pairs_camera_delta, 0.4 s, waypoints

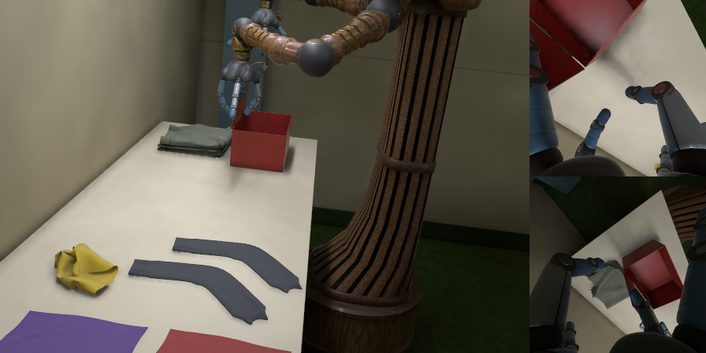R -13 -558 2477, -10 93 34, 8 35 -93, 70, tips 0 -45 179, 146 0 158, 0 45 178, -145 0 158. L -96 -242 2026, -9 93 35, 99 11 -5, 45, tips 0 32 179, 150 0 154, 0 -32 179, -146 0 158. Base. Camera 739, 9 -93 -35

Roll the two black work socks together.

R: position x=+0 y=+0 z=+0 grip=+1 index index_x=-1 index_y=+0 index_z=+0 middle middle_x=+0 middle_y=+0 middle_z=+0 ring ring_x=+0 ring_y=+0 ring_z=+0 | L: position x=-13 y=-2 z=+0 rotation rx=+0.0 ry=-0.1 rz=+0.0 index index_x=-3 index_y=+0 index_z=+2 | base forward=+0 left=+0 turn_left=+0.0
